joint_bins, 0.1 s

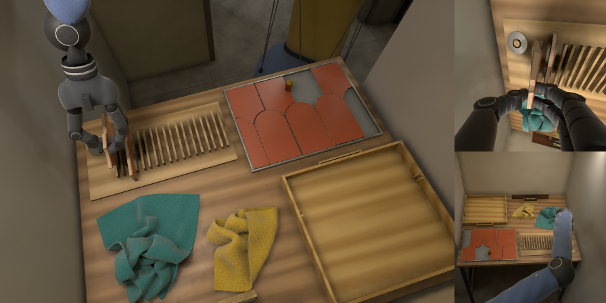R joints 113 23 -125 70 -49 17 5, 1079 -161 119, 37 17 -91, -73 66 -17, 3, tips 0 -12 176, 15 14 178, -15 12 178. Torso joints 528. Base. Camera 1184 265 711, -36 -25 -90, -52 85 -3

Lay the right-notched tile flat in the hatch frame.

131 130 130 137 127 127 134 0 128 128 128 128 128 128 128 128 128 127 128 128 128
